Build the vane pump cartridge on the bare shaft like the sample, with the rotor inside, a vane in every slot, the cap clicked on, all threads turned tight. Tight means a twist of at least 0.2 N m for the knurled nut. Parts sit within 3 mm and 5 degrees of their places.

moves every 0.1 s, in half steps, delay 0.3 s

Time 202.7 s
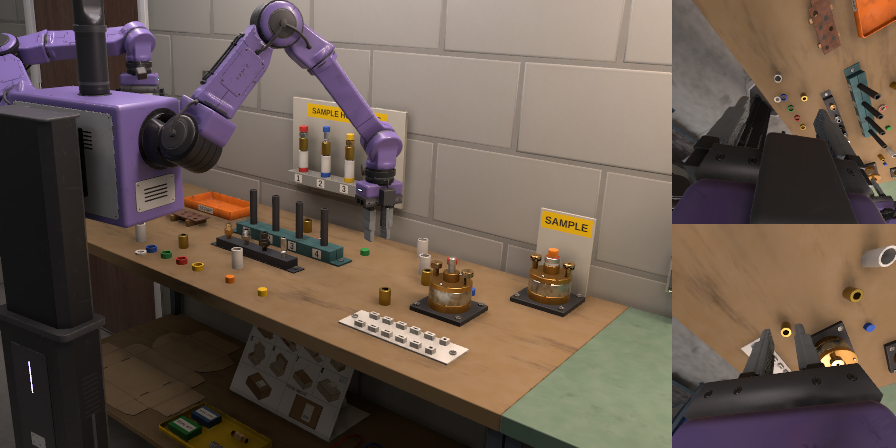C517 R526626638500600500588500548031e472510620 L369580734500600500599500515094e287536720

Re539532397
Re537544396
R494500503500496500515e532544407 L496500504500498500500
R459502518500484500500e512520446 L467502527500486500500
R415504533500468500500 L433504555500472500500
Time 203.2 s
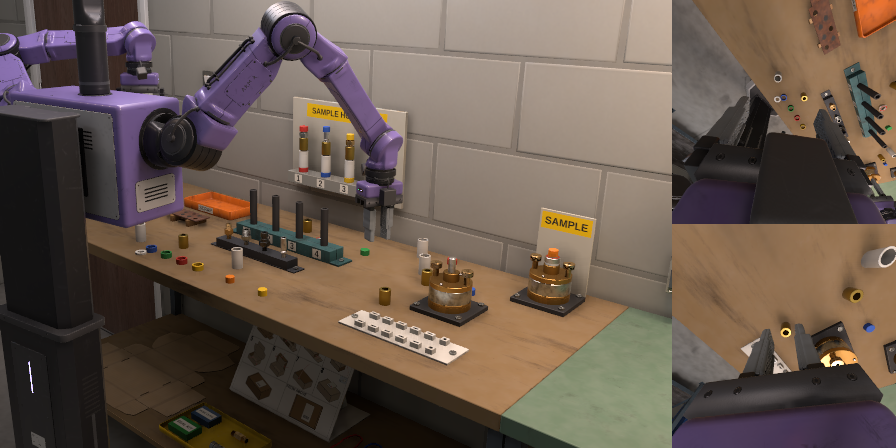C517 R526626638500600500588500548031e479513600 L369580734500600500599500515094e287536720

R378504547499454499500 L405508577500460500500
R358504556499448499500e473470524 L389512590500456500500
R353506556500446500500e476474530 L388516591500454500500
R355510553501446501500e481478535 L395522587500456500500
R360514551501446501500e484480544 L413526572501466501500
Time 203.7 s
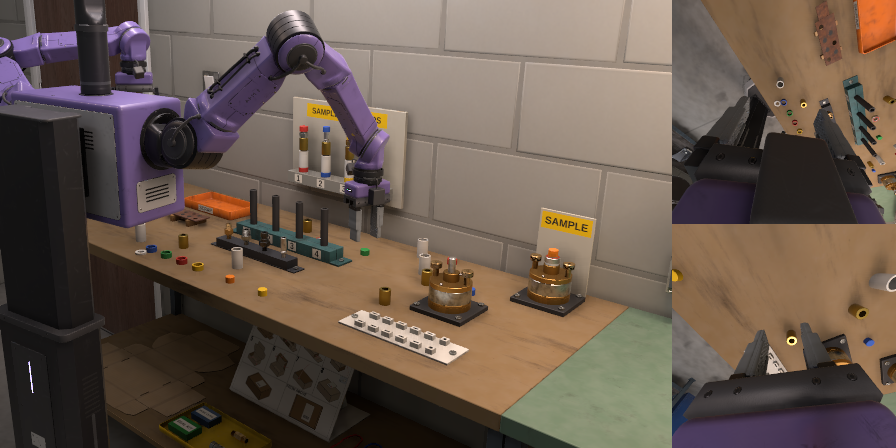C517 R517627642500600500581500559046e481516591 L362581740500600500597500526094e282540718

R358514553501446501500e487484555 L433530555500478503500
R360514560500446503500e488490568 L456526535
R361512567499446501500e488494582
R364514573500446503500e485498593
R364516573501446501500e481502600
